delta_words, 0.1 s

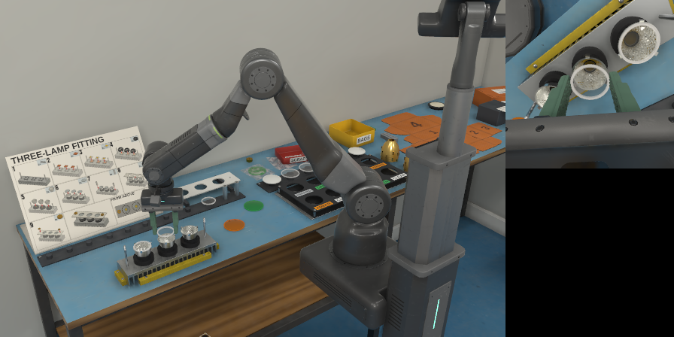R -252 858 1291, 0 100 0, -100 0 -7, 47. Base. Camera 975, 0 46 89, 100 1 0

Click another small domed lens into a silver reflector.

R down 8 away 1 close 10 B500500500
